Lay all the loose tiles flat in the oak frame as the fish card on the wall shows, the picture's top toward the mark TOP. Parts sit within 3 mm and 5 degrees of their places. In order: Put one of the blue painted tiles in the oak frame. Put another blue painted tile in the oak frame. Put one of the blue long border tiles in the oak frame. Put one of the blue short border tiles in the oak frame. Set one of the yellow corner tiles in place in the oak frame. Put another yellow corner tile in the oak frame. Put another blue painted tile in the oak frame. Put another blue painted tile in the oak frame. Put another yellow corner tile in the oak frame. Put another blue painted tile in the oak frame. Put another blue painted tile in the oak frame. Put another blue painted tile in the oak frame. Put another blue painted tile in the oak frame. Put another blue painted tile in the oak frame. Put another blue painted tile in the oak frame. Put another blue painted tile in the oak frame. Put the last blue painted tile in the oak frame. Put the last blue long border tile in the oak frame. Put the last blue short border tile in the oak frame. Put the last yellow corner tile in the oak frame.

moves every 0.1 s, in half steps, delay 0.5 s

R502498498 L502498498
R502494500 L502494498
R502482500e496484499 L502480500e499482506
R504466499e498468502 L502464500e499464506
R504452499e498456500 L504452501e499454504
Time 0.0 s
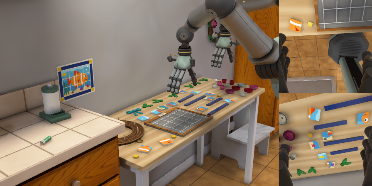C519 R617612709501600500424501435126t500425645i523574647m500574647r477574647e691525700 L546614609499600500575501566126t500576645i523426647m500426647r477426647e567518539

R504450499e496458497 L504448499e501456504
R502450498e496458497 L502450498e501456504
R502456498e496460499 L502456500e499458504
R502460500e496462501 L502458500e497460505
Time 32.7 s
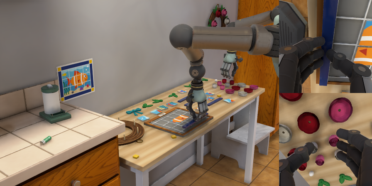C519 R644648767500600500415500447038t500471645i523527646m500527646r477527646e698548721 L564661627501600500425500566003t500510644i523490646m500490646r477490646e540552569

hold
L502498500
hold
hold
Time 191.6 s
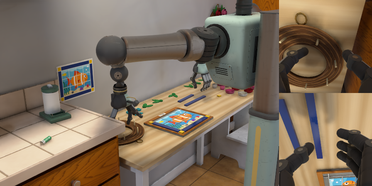C519 R587650716500600500573500432040t500470645i523528647m500528646r477528646e653544712 L474649583500600501433501426060t500539645i523399631m500462647r477398629e475552514

hold
hold
hold
hold
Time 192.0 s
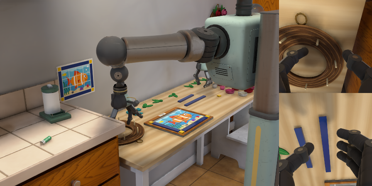C519 R593650730500600500573500432040t500470645i523528647m500528646r477528646e657544712 L474649583500600501433501426060t500539645i523399631m500462647r477398629e475553514

R500498498
hold
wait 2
R499502496t500503500i500497500m500497500r500497500
R497508493t500506500i500493500m500494500r500493500
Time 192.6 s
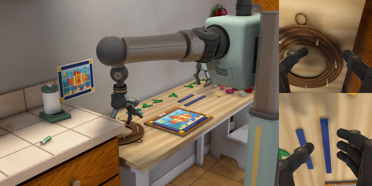C519 R594650732500600500573500432040t500470645i523528647m500528646r477528646e657544712 L474649583500600501433501426060t500539645i523399631m500462647r477398629e475553514

R494512491t500510500i500490500m500490500r500490500
R492516488t500511500i500488500m500489500r500489500
R489518483t500503500i500499500m500499500r500499500
R486520481t500504499i500498499m500498499r500498499
R484522480t500501500i500498500m500499500r500499500
R482524478t500504500i500495500m500496500r500496500
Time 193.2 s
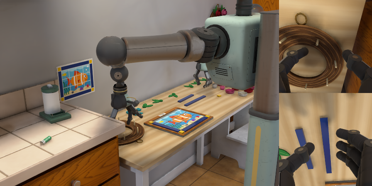C519 R593651731500600500573500432038t500471645i523527647m500527646r477527646e656545712 L474649583500600501433501426060t500539645i523399631m500462647r477398629e475553514

R480524477
R482522478t500504500m500496500r500496500
R484522478t500503499i500498499m500498499r500498499
R484520478t500500501i500499500m500500501r500499500
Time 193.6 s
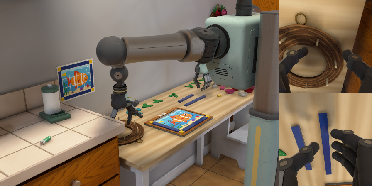C519 R591655728500600500573500432022t500480645i523519647m500519646r477519646e653547713 L474649583500600501433501426060t500539645i523399631m500462647r477398629e475553514

R484520478t500501500m500500501
R486518481t500505499i500497500m500498500r500498500
R489516485498498502500t500501500i500501500m500499500r500501500
R492514490t500504499i500498500m500497499r500498500
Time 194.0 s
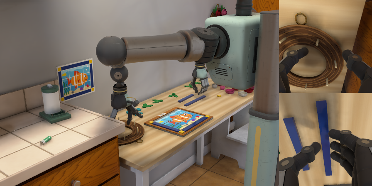C519 R587660724500600500573500432015t500483645i523514647m500516646r477515646e649550713 L474649583500600501433501426060t500539645i523399631m500462647r477398629e475553514

R496512491500500500500t500499501i500501500m500500501r500500501e485500501
R497508495m500500501
R500506498m500501500
R502504498
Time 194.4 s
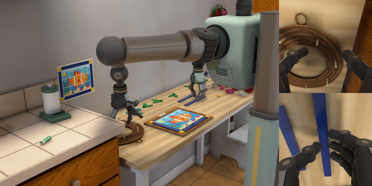C519 R583665719500600500573500432012t500485645i523513646m500515647r477514646e644552714 L474649583500600501433501426060t500539645i523399631m500462647r477398629e475553514

Rt500499500
hold
Rt500498500
hold
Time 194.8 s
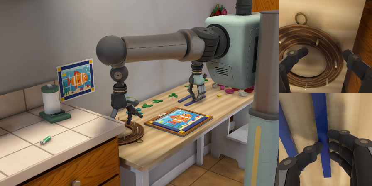C519 R581668717500600500574500432009t500486644i523512646m500513647r477513647e642553714 L474649583500600501433501426060t500539645i523399631m500462647r477398629e475552514

Rt500500501i500499500m500499500r500497499
Rt500504500i500496500m500495500r500494499
R502500500
Rt500504500i500496500m500495500r500495500
Rt500504500i500501500m500495500r500495500
Rt500504500i500501500m500495500r500495500
Rt500501500i500499500m500499500r500499500
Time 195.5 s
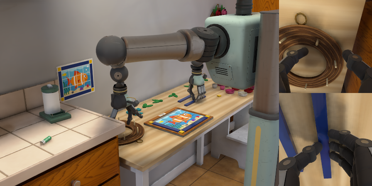C519 R581668717500600500574500432010t500486645i523513646m500513646r477512647e642553714 L474649583500600501433501426060t500539645i523399631m500462647r477398629e475552514

Rt500505497i500496499m500497498r500497498
Rt500510495i500494498m500495497r500495497
Rt500512494i500493498m500493497r500493497
hold
hold
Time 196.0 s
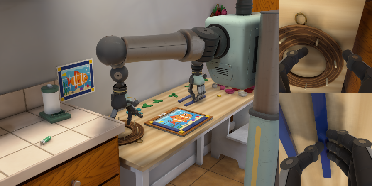C519 R581668717500600499574500432003t500488645i523511647m500509647r477508647e642553714 L474649583500600501433501426060t500539645i523399631m500462647r477398629e475552514

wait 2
R502502500
R502498500
R502488500
R500476498
R497462493
R489454483
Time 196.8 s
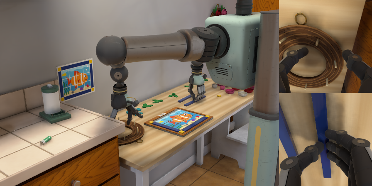C519 R581668717500600500574500432002t500489645i523508646m500508647r477508647e642553714 L474649583500600501433501426060t500539645i523399631m500462647r477398629e475552514

R471456463
R451466439
R433482419
R418494401e406500489
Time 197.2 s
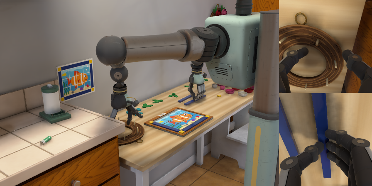C519 R581666717500600500574500432002t500489645i523508647m500508647r477508647e642552714 L474649583500600501433501426060t500539645i523399631m500462647r477398629e475553514

R414500394500498500500e392504479
R412498392e391508473
R416498395e393510465
R417498397e394510458
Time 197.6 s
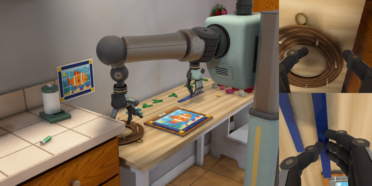C519 R575658710500600500574500432002t500489645i523508647m500508647r477508647e639548713 L474649583500600501433501426060t500539645i523399631m500462647r477398629e475552514

R416500395e393516447
R422504404e405518445
R437512421e423518449
R455520444
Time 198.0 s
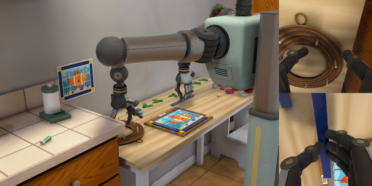C519 R556657688500600500574500433002t500489645i523508647m500508647r477508647e617549709 L474649583500600501433501426060t500539645i523399631m500462647r477398629e475553514

R474520468498498502500
R491518486
R499510496
hold
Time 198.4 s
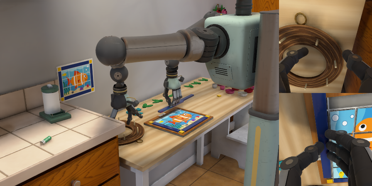C519 R537657666500600500574500433002t500489645i523508647m500508647r477508647e594552698 L474649583500600501433501426060t500539645i523399631m500462647r477398629e475553514

hold
hold
hold
hold
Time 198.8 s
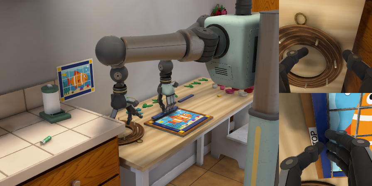C519 R530662658500600499575500433002t500489645i523508647m500508647r477508647e586556692 L474649583500600501433501426060t500539645i523399631m500462647r477398629e475552514

R504496503
hold
R504498501
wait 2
R504504499
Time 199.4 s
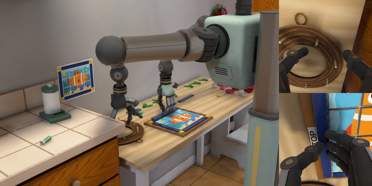C519 R530663658500600499575500434002t500489645i523508647m500508647r477508647e586556692 L474649583500600501433501426060t500539645i523399631m500462647r477398629e475552514

R504510499
R504512501
R502512500
R502512500
R502510498
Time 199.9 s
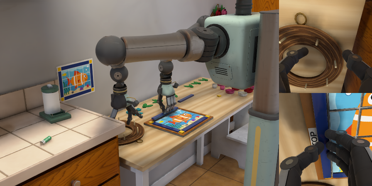C519 R530662658500600499575500434002t500489645i523508647m500508647r477508647e587556693 L474649583500600501433501426060t500539645i523399631m500462647r477398629e475552514

hold
hold
hold
Rt500511495i500496498m500495497r500494497
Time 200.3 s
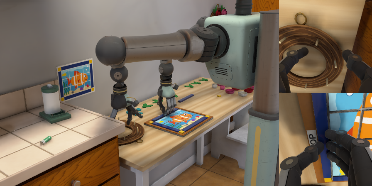C519 R531665658500600499575500434002t500489645i523508647m500508647r477508647e586558692 L474649583500600501433501426060t500539645i523399631m500462647r477398629e475552514

R504502501t500505498i500499499m500499499r500499499
R504502501500500500500t500499500i500504500m500504500r500503500
R504498501t500496500i500505500m500505500r500505500
R504488499i500505500m500505500r500505500
R504474499i500504501
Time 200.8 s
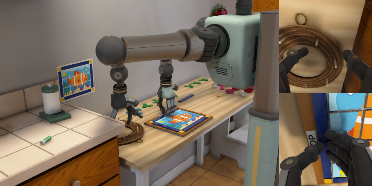C519 R531666658500600499575500434002t500488645i523508647m500508647r477508647e586559692 L474649583500600501433501426060t500539645i523399631m500462647r477398629e475552514

R507458506
R511448517
R523446537
R536448563i500499500
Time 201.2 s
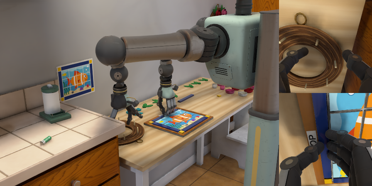C519 R531666658500600499575500434004t500488645i523510646m500510646r477510647e586559692 L474649583500600501433501426060t500539645i523399631m500462647r477398629e475552514

R550464584
R559480600e577476543
R563492609
R563496611502498498500
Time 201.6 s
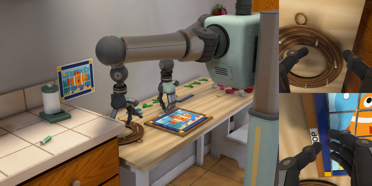C519 R532658660500600499575500434011t500485645i523514647m500514646r477514647e589554694 L474649583500600501433501426060t500539645i523399631m500462647r477398629e475552514

R563498609
R565498612
R565498612
R563500609e557490512
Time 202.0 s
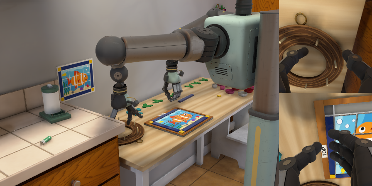C519 R541650677500600499575500434011t500485645i523513647m500514646r477514647e603547703 L474649583500600501433501426060t500539645i523399631m500462647r477398629e475553514

R563500609e551490509
R561496609
R558498596502500500500
R550498584
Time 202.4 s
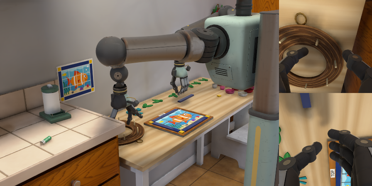C519 R553650698500600500575500434011t500485645i523513647m500514646r477514647e620545710 L474649583500600501433501426060t500539645i523399631m500462647r477398629e475553514

R534498560
R519498535
R511500515
hold
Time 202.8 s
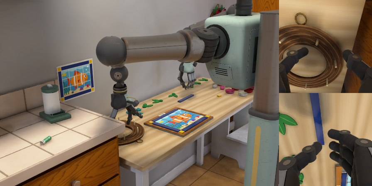C519 R568650725500600499575499434011t500485645i523513647m500514646r477514647e633544712 L474649583500600501433501426060t500539645i523399631m500462647r477398629e475553514

hold
R500498498
hold
hold
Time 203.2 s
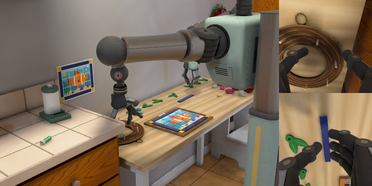C519 R576650738500600500575500434011t500485645i523513647m500514646r477514647e637545713 L474649583500600501433501426060t500539645i523399631m500462647r477398629e475553514

R500498498
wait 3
R496510491
R491524484
R485536476
R479544471
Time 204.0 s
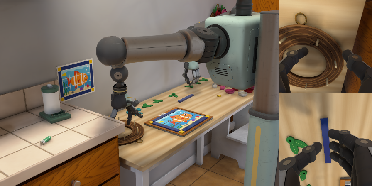C519 R576650739500600500575500434011t500485645i523513647m500514646r477514647e637545713 L474649583500600501433501426060t500539645i523399631m500462647r477398629e475553514

R477544471500498500500
R479544471
R485540476
R491534486500500502500
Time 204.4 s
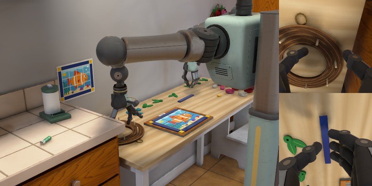C519 R575653737500600500575500434011t500485645i523513647m500514646r477514647e636546713 L474649583500600501433501426060t500539645i523399631m500462647r477398629e475553514

R497524495
R502516498
R502506500
hold
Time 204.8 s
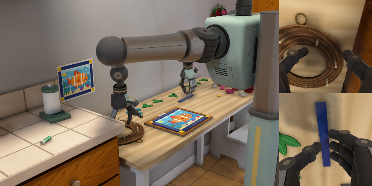C519 R570662731501600500576500435011t500485645i523513647m500514646r477514647e631552713 L474649583500600501433501426060t500539645i523399631m500462647r477398629e475553514

R502500498
hold
hold
hold
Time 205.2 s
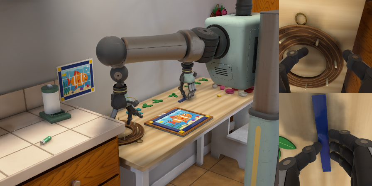C519 R569669730500600500576500435011t500485645i523513647m500514646r477514647e629555712 L474649583500600501433501426060t500539645i523399631m500462647r477398629e475553514

Rt500503500i500496500m500497500r500496500
Rt500504500i500494500m500496500r500495500
Rm500496500r500495500
Rt500505500i500499499m500495500r500499500
Rt500505500m500495500
Rt500505500i500501499m500495500
Rt500501500i500499500m500497500r500499500
Rt500505498i500497500m500497499r500497499
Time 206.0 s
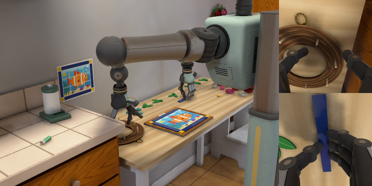C519 R569668730500600500576500435007t500486645i523511647m500511646r477511647e629556712 L474649583500600501433501426060t500539645i523399631m500462647r477398629e475553514

Rt500509495i500494498m500495497r500494498
Rt500513493i500493497m500493496r500493497
hold
hold
hold
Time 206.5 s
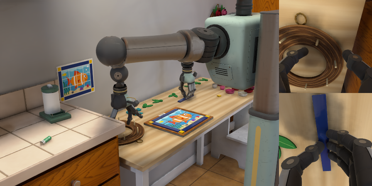C519 R569668730500600500576500435003t500489646i523510647m500509647r477510647e629555712 L474649583500600501433501426060t500539645i523399631m500462647r477398629e475553514

hold
R502500498
R502496498
R502488500
R502476498
R502462490500506500500e506476501
R501454478500514500500e506472499
R500458451500534500500
R500468422500554500500
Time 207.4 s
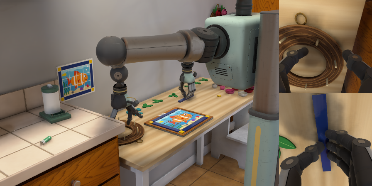C519 R569668729500600500576500435002t500489645i523509646m500509646r477509646e629555712 L474649583500600501433501426060t500539645i523399631m500462647r477398629e475553514

R499480398498572500500
R500494384498582500500
R499500377498588500500
R499500377498588500500
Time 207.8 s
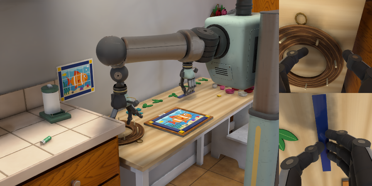C519 R569661727500600500572500431002t500489645i523509646m500509646r477509646e631551713 L474649583500600501433501426060t500539645i523399631m500462647r477398629e475553514

R499500377498588500500
R498502381498586500500
R499506389498580500500e445516489
R498516410500566500500e438498485
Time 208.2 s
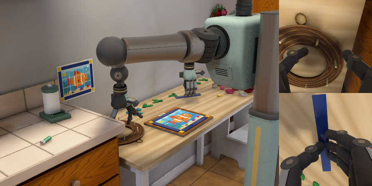C519 R568657707500600500531500405002t500489645i523509646m500509646r477509646e633552713 L474649583500600501433501426060t500539645i523399631m500462647r477398629e475553514

R499522434500548500500e446496485
R503522464498528500500e469506490
R503516486e489508496
hold
